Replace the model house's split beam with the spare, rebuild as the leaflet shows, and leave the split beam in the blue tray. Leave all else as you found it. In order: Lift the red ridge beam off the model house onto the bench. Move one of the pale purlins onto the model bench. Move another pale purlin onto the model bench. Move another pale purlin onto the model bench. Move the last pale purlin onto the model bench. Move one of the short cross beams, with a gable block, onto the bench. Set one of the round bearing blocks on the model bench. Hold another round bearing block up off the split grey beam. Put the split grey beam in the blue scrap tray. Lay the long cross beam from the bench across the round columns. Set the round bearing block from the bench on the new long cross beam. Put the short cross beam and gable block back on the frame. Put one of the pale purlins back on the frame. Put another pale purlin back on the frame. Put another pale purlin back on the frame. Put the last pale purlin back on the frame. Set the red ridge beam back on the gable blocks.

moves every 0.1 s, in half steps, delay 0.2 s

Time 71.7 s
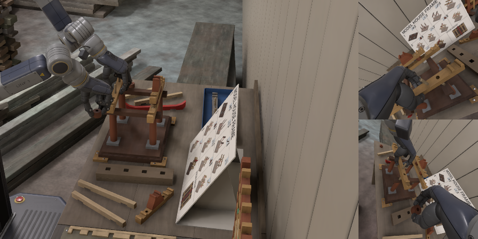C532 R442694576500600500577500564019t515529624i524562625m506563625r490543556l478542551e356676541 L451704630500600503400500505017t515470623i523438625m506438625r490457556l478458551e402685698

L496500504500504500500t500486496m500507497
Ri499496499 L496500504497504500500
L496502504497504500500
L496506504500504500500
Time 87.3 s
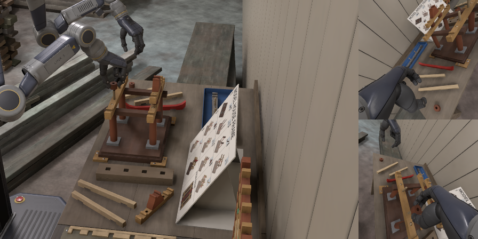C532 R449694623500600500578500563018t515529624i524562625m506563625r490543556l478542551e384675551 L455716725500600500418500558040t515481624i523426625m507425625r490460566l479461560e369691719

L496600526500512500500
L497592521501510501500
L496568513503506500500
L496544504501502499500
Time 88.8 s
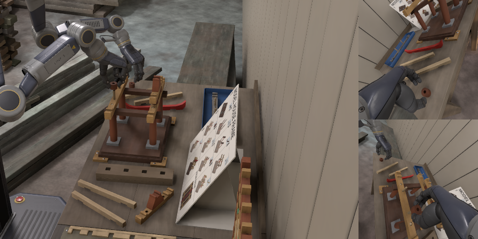C532 R449694622500600500578500563018t515529624i524562625m506563625r490543556l478542551e384675551 L455744732500600500425500566040t515481624i523426625m507425625r490460566l479461560e369691718

hold
R499504499 L496506499
R500512500 L494520497
R500518500 L496528499
R500522500 L496532499
R499526499 L497522500
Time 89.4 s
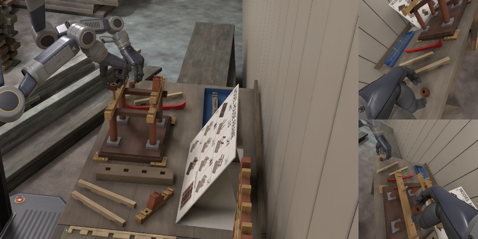C532 R449697623500600500578500563018t515529624i524562625m506563625r490543556l478542551e383676552 L454747732500600500425500566040t515481624i523426625m507425625r490460566l479461560e369691718

R496526499 L499508499
R497524500
R499524499
R499516499e493502499
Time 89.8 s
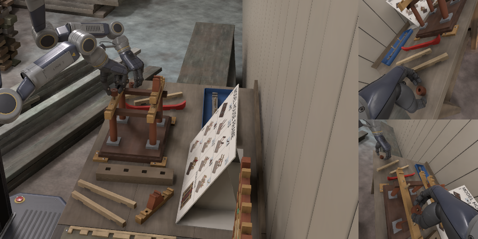C532 R449703623500600500578500563018t515529624i524562625m506563625r490543556l478542551e380679553 L454751732500600500425500566040t515481624i523426625m507425625r490460566l479461560e369691717

R499508499e497498497
Re500498497
hold
hold
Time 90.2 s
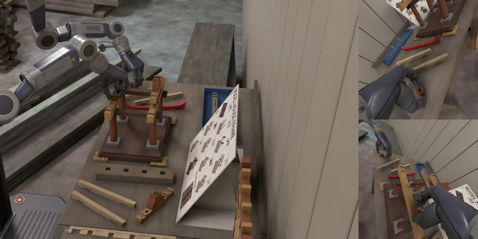C532 R449705623500600500578500563018t515529624i524561625m506563625r490543556l478542551e378679553 L454751732500600500425500566040t515481624i523426625m507425625r490460566l479461560e369691717

Rt500506499m500497499 Lt500496500i500504500m500505500
Rt500502500i500499500m500499500 Lt500489500i500511500m500512500
Rt500499500i500501500m500501500 Lt500489500i500511500
Rt500498500i500503500m500502500 Lt500497500i500501500m499501500l500500499
Rt500497500i500504500m500504500 Lt500492498i500503499m499503498r500500498l500500498
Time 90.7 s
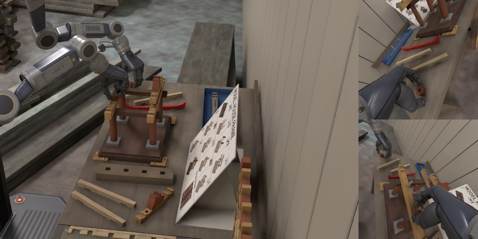C532 R449705623500600500578500563019t515528625i524562625m506563625r490543556l478542551e379679553 L454751732500600500425500566026t515474624i524433625m507433625r490460566l479461560e369691717

Rt500496500i500506500m500505500 Lt501486496i499505498m499506497r500500497l501500497
Rt500494500i500509500m500508500r500500503l500499501 Lt501484495i499508498m500508497r500500497
Rr500498506l501498505 Lr500500497l501499497
Rr500496505l501498504 Lm500508498r500500497
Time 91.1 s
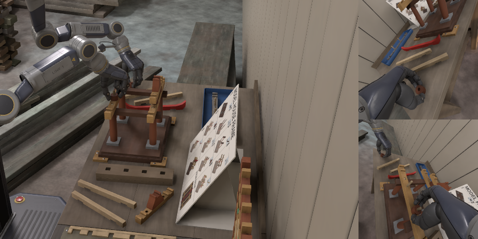C532 R449705623500600500578500563031t515524625i524569625m506569625r490543557l478542551e378679553 L454751732500600500425500566018t516468623i523436624m506435624r490460564l479461557e369691717

Rr500498505l501499506 Lt501488497r500500497l500500498
R497494500r500501503 L497496500r500500497l500500498
R497480500r500501503l500500504 L497482500m500508497l500500498
R499462499r500500502 L499462499t501487496r500499497l500499498e496498507
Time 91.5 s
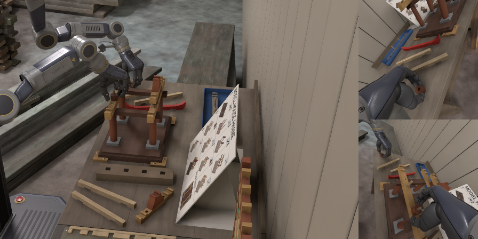C532 R449705623500600500578500563037t515521625i524573625m506573625r490540563l478539557e379679553 L454750732500600500425500566018t516468623i523436625m506435625r490460561l479461555e369691717

R498444496500502500500 L498436493500502500500e495498509
R499436489500506500500r500499501 L499414489e499498510
R507452469500512500500 L501402482500504500500r500499498l500499499
R514474443500518500500 L500398476
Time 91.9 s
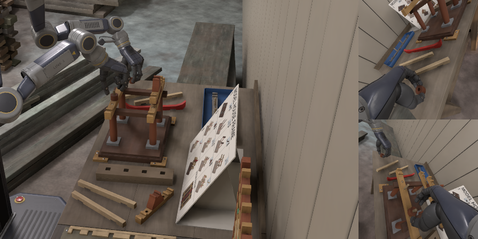C532 R450694622500600500579500561038t515521625i524573625m506573625r490541565l478539559e384675551 L454737731500600500425500566018t515469624i523437625m506436625r490459558l479460552e368691718

R522490417501524499500 L502396472500504500500
R526500400500528500500 L501398469500506500500r500498499l500499499
R529504394500532500500e465500479 L500402462
R531506395499534499500e469498480 L500408449499504501500
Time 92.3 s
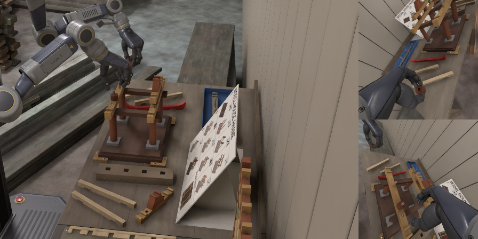C532 R454691605500600500588500547038t515521625i524573625m506573625r490540566l478539559e379675547 L455715725501600501428500569018t515469624i523437625m506436625r490458556l478459551e370690722

R531506395499536499500e475498486 L500420435499506501500
R528504395500536500500e481498488 L498434422500506500500
R528504395500536500500e488496489 L496452410500506500500
R529506397499538499500e494494489 L494468400497506500500
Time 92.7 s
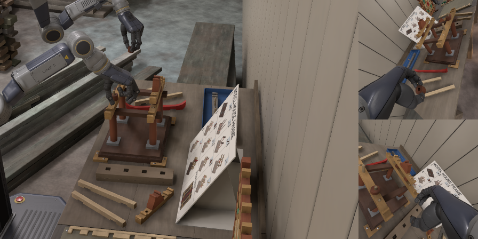C532 R460692585500600500597500525038t515521625i524573625m506573625r490540566l478539559e373675544 L455699713500600501430499571018t515469624i523437625m506436625r490457556l478458551e376687726

R532512399499538499500 L494482397497504500500
R535522402500538500500 L494490394500504500500
R538538410500536500500 L494494394500506500500e522498488
R542552422499536499500 L492496396e525496490
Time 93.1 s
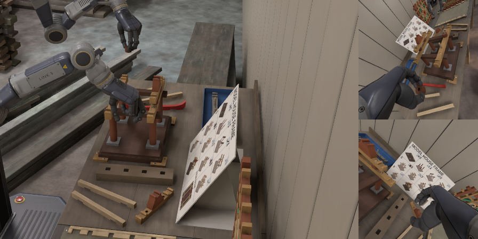C532 R467695562500600500600500496038t515521625i524573625m506573625r490540566l478539559e372674542 L454692691500600501432499574018t515469624i523437625m506436625r490457556l478458551e380688723

R544568437499536499500 L494496397499504499500
R544580451499534499500 L492494396499506499500
R545588463499532499500 L492494396
R545590468499532499500e541496521 L494496400499504501500
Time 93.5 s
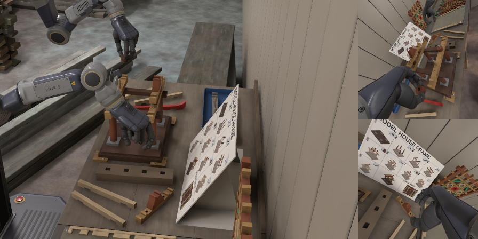C532 R478710543500600500594500466038t515521625i524573625m506573625r490540566l478539559e377674545 L453691665500600501436499577018t515469624i523437625m506436625r490457556l478458551e388687720

R540590474499530499500e546492521 L494498411
R533584479499524499500 L494504429499502499500
R519564491499516499500 L494516459
R506540500 L497522486
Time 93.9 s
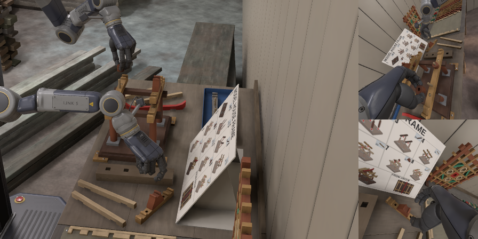C532 R486728537499600500585501448038t515521625i524573625m506573625r490540566l478539559e386673549 L452691646499600501437499578018t515469624i523437625m506436625r490457556l478458551e397684715

R499518504 L496514499
hold
hold
hold
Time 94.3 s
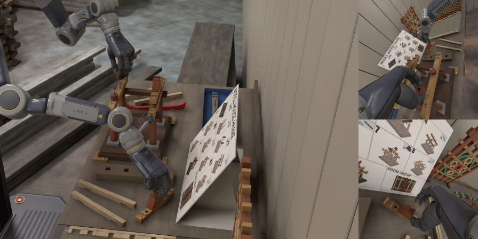C532 R488735536500600500582500443038t515521625i524573625m506573625r490540566l478539559e388673551 L451695643500600501438499578018t515469624i523437625m506436625r490457556l478458551e396685714

hold
hold
R497498503 L499500504
R499498504
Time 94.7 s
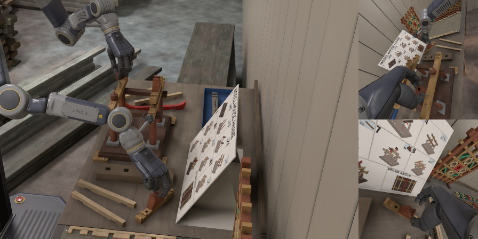C532 R488736536500600500583500444038t515521625i524573625m506573625r490540566l478539559e388673551 L451695643500600501438500578018t515469624i523437625m506436625r490457556l478458551e396685714

L497500503
R499496501
hold
hold
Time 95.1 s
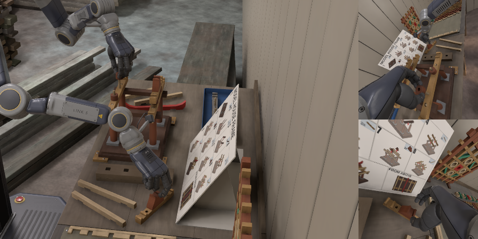C532 R488735536500600500583500444038t515521625i524573625m506573625r490540566l478539559e388673552 L451695643500600501438500578018t515469624i523437625m506436625r490457556l478458551e395685714

R496506502 L497504503
R496518502500502500500 L496510504
R496528502 L496516504
R496536502 L497522503
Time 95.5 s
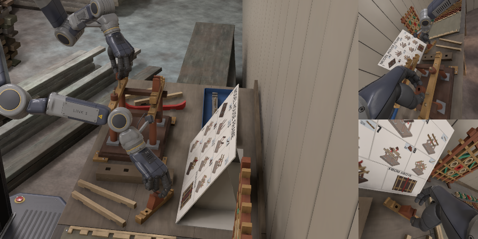C532 R488738536500600500582500443038t515521625i524573625m506573625r490540566l478539559e388674552 L451696643500600500438500578018t515469624i523437625m506436625r490457556l478458551e394686714

R497540503 L497526503
R499540501 L499526501
R499536501 L499524501i500504499m499508496
R497530500 L499522501
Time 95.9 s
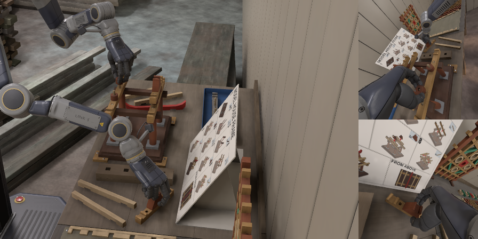C532 R488746537500600500582500443038t515521625i524573625m506573625r490540566l478539559e390674555 L451701644500600501438500578018t515469624i523437625m506436625r490457556l478458551e390688713

R499518501 L497516503
Le500498506
L499500501t501486496i499506499m500509497
hold
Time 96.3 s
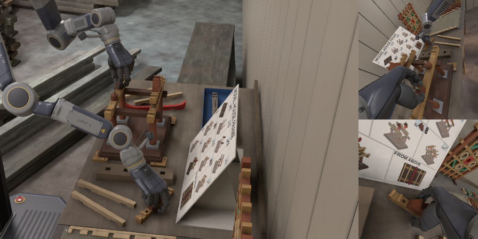C532 R488751536500600500582500443038t515521625i524573625m506573625r490540566l478539559e391674556 L451705644500600500438500578017t516468624i524437625m506436624r490457556l478458551e387689713

R497498500
hold
Rt500501500i500499500m500499500 Lm500508497
R497498503t500510500i500491500m500491500 Lt500493498i500502499m500504498
Rt500503500i500499500m500499500 Lt500501500i500499500m500499500
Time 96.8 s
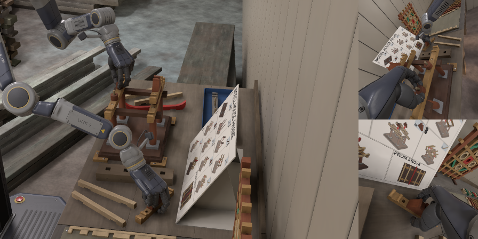C532 R488751536500600500582500443037t515521625i524573625m506573625r490540566l478539559e391674556 L451705644500600500438500578017t516469624i524437625m506436625r490457556l478458551e388689713

Rt501509498i499496499m500496499r500500499l501500499 Lt500502500i500498500m500498500
Rt500505500i500495500m500495500r500500501l501500500 Lt500503500i500497500m500497500
Rt500503500i500496500m500495500r500500501 Lt500503500i500496500m500497500
Rt500502500i500496500m500496500 L497500500t500507500i500493500m500494500r500502502l500501502
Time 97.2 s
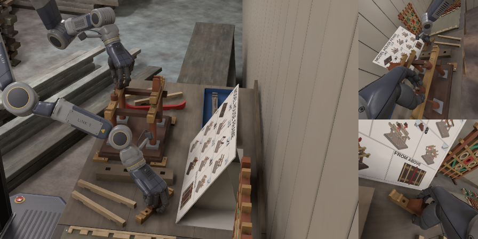C532 R488751536500600500582500443021t515530624i524566625m506566625r490540566l479539559e391674556 L451705644500600501438500578023t516472624i524434625m506433625r490457556l478458551e388689713

Ri500499499m500499499 Lr500501504l500501503
Rt501509498i499496499m500497499r500500498l500500498 Lt500505500r500502507l501502506
Rt501515495i499494498m500494497r500500497 Ll501501503
Rt501516495i499493498m500493497r500500497l500500497 Lr500500504
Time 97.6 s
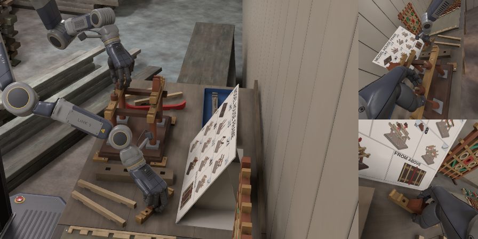C532 R488751536500600500582500443019t515531624i524564625m506565625r490540565l479540558e391674556 L451705643500600501438500578035t516478624i524428625m506428625r490459561l478460555e387689713

R499488501i499492498m500492497r500500497 L497488503m500499501r500500502l500500502
R499472501r500500497l501500498 L497470503r500500502
R494448503500498500500r500500497l501501498e483498480 L499452501i500499500
R489422506500496500500r500500497l501501498e473500473 L499436501t499501501r500500502l500500502
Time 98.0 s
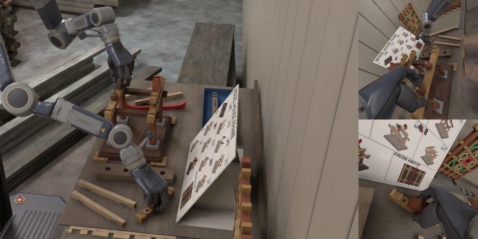C532 R488749537500600500582500443017t515532624i524564625m507564625r490540562l479540556e390674556 L451702644500600501437500578036t516479624i524428625m506427625r490459564l478460557e389688714

R479408514500492500500r500500497l500500498e465504473 L501442520r500501501
R468404523500490500500l500500498e461506478 L505462545500502500500
R462404527500488500500r500501497l500500498 L509484573l501501501
R460402529501486501500 L513498596500502500500
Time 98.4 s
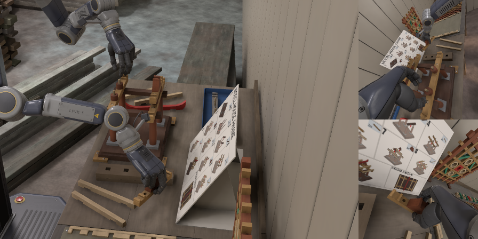C532 R483727540501600500585499448017t515532624i524564625m507564625r490540559l479540553e382676550 L453690650500600501438500579038t515480625i524427625m506427626r490460566l478460559e396684717

R461404534501486501500 L513504607
R462406539500486500500r499501499l500501499e485494484 L515506608500502500500
R461414549499486501500e491492483 L515508608501504501500
R460424561500484503500 L516510607501504501500
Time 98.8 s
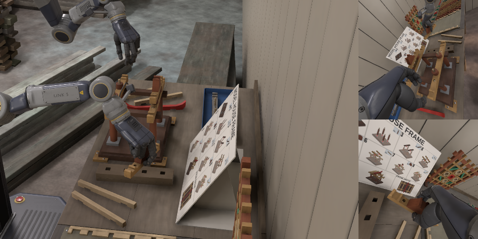C532 R476709546501600500590499456017t515532624i524564625m507564625r490541557l479541552e375676547 L456691670500600500439500579038t515480625i524427625m506427626r491460566l479461560e388686722

R461438575501484501500r500502499 L516518604
R464450587501484501500 L516530601500502500500e481494524
R466466596501486501500 L514548591500504500500
R469480602500486500500 L514568580
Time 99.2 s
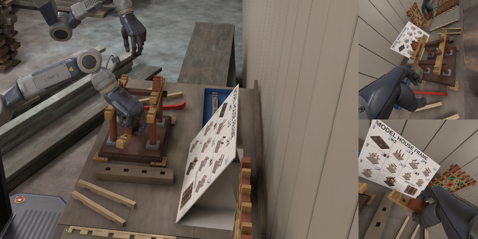C532 R468695562500600500594499467017t515532624i524564625m507564625r490543556l478541551e375676547 L460696693500600500441500581038t515480625i524427625m506427626r491460566l479461560e383685727

R471490603500486500500e521504516 L511584565503502500500
R472492602501486501500e525500514 L509592546503504500500
R472494602501486501500e529500521 L507598534
R472494602500486500500e532500527 L507602528500502500500
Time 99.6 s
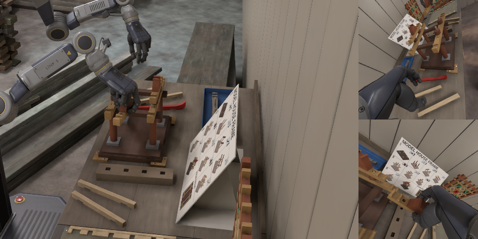C532 R461692588500600500598500478017t515532624i524564625m507564625r490543556l478541551e379678550 L463716709499600500444499583038t515480625i524427625m506427626r491460566l479461560e379686727

R472494602500488500500e538498529 L505600524
R472494602500488500500e543496533 L504596520501502499500
R472494602500490500500e547494537 L501580514
R472494599e550490546 L499554507
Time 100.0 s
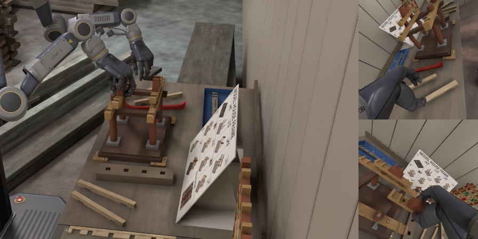C532 R456691611500600499599499488017t515532624i524564625m507564625r490543556l478541551e387677557 L464739714499600500445499583038t515480625i524427625m506427626r491460566l479461560e378687725

R473496592e548490549 L499528501
R477500579501500501500
R484508553
R491520524
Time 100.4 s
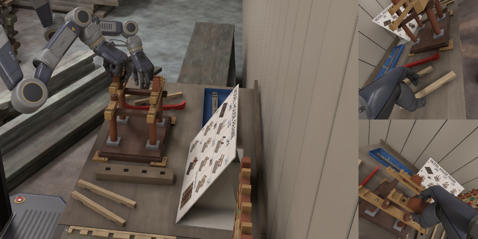C532 R451691628500600499599500489017t515532624i524564625m507564625r490543556l478541551e397676567 L465744714499600500445499583038t515480625i524427625m506427626r491460566l479461560e378688724

R495520506
R497508500
hold
hold
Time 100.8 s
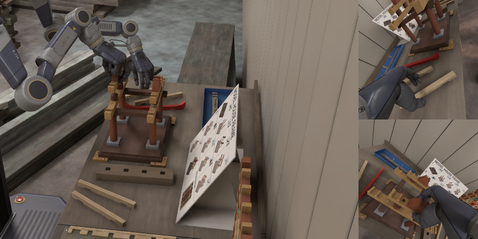C532 R450694632500600500599500489017t515532624i524564625m507564625r490543556l478541551e397677569 L465744714499600501445499583038t515480625i524427625m506427626r491460566l479461560e378688724

hold
hold
R497500497
R497500494 L498498496
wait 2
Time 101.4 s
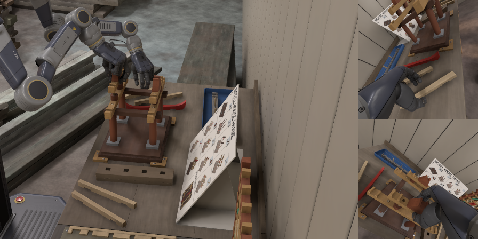C532 R450694632500600500599500489017t515532624i524564625m507564625r490543556l478541551e396677569 L465744714499600501445499583038t515480625i524427625m506427626r491460566l479461560e378688724

hold
R499500499501500499500 L499512499500502500500
R499502499 L497526497499504499500
R496506499503500500500 L497530497
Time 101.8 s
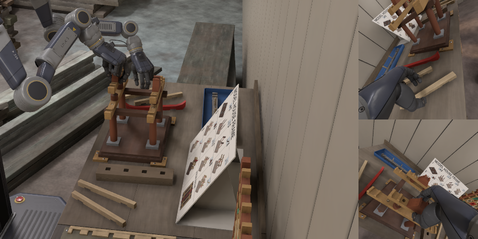C532 R450694631500600500599500489017t515532624i524564625m507564625r490543556l478541551e396677569 L465745714499600501445499584038t515480625i524427625m506427626r491460566l479461560e379688724

R496512499 L497528497500500500500
R499516499 L499518499
R499518499
R497516497
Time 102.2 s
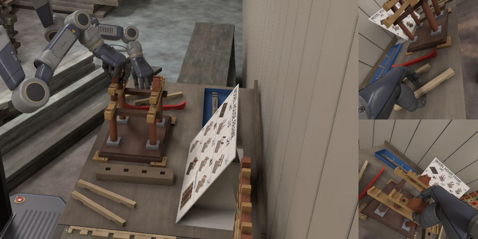C532 R450696632500600501599500489017t515532624i524564625m507564625r490543556l478541551e394679569 L464751714499600500446500584038t515480625i524427625m506427626r491460566l479461560e380688724

R497514497
R499510499
hold
hold
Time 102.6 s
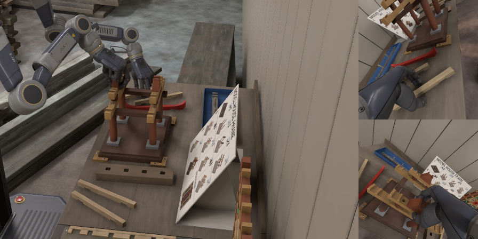C532 R450700632500600501599500489017t515532624i524564625m507564625r490543556l478541551e392680569 L465751714499600500446500584038t515480625i524427625m506427626r491460566l479461560e380688724

Rt501511497i500495499m499495499 Lt500494500i500503501m500505500
Rt500504499i500498499m500498499 Lt500486500i500511501m500513500
Rt500499500i500501500m500501500 Li500512500m500513500
Rt500498500i500502500m500502500 Lt500494499i499508499m500506499
